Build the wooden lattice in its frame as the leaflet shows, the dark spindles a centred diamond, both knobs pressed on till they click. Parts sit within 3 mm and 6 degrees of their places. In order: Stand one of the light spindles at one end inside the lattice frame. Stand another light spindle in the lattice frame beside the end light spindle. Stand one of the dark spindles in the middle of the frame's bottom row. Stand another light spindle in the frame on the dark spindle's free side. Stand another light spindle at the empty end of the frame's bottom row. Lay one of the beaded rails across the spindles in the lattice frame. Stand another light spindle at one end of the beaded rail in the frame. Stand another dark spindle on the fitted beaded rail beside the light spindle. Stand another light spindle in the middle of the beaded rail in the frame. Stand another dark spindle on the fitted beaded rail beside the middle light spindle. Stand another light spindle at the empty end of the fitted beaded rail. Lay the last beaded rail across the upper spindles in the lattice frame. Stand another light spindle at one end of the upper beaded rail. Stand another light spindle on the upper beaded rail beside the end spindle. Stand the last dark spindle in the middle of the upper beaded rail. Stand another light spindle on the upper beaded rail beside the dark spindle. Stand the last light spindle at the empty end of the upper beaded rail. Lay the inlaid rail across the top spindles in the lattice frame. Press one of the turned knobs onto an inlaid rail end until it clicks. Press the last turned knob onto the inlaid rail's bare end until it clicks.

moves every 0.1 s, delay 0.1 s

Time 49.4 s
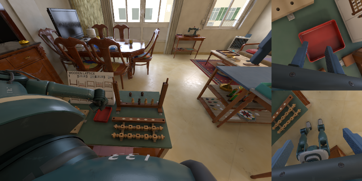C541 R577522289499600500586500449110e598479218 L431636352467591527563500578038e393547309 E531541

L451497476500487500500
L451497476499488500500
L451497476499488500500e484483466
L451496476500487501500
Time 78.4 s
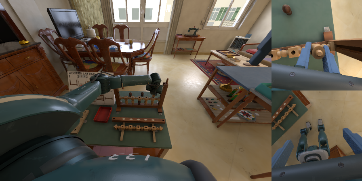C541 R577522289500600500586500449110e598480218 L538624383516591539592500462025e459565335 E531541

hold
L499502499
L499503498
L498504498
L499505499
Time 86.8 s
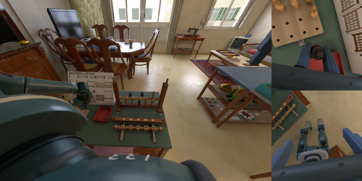C541 R577522289500600500586500449110e598480218 L407630358464591522552500586025e386538298 E531541

L555496507500514500500
L555496506500514500500
L555496506499514500500
L556496506500515500500
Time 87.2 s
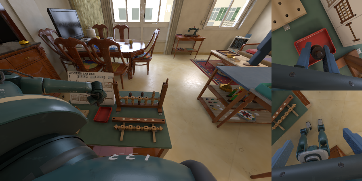C541 R577522289500600500586500449110e598480218 L434628361470591530570500571025e391545307 E531541

L556496506500515500500e523516524
L556495506500515500500
L556494506500515500500
L555495505500514499500
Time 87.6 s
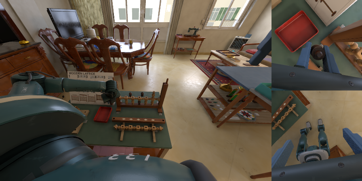C541 R577522289500600500586500449110e598480218 L458626364477591536584500554025e401553317 E531541

L555494505500514499500
L556494504500515500500
L556494504500516500500
L555494504500516500500
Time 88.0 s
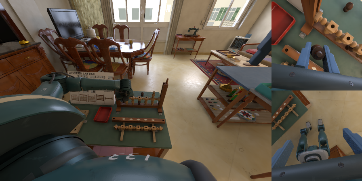C541 R577522289500600500586500449110e598480218 L479624366484591539593500537025e415559326 E531541

L556493504500515500500
L556494504500515499500
L555495508500516499500
L552498513500517500500
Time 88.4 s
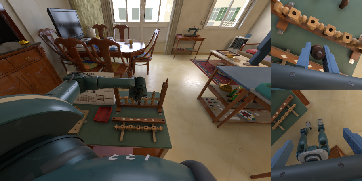C541 R577522289500600500586500449110e598480218 L503621367494591542599500515025e432562333 E531541

L542504524500518500500
L531509534500517499500
L518510533500513499500
L508508524501508499500
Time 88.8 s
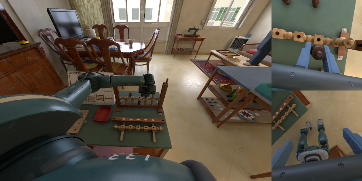C541 R577522289500600500586500449110e598480218 L523622379505591541599500487025e446563336 E531541

L502504513501504499500
hold
hold
hold
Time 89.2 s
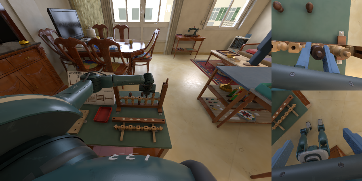C541 R577522289500600500586500449110e598480218 L524624383508590542598500482025e448563336 E531541

hold
L499503500
L499505499
L500506499
L500506500
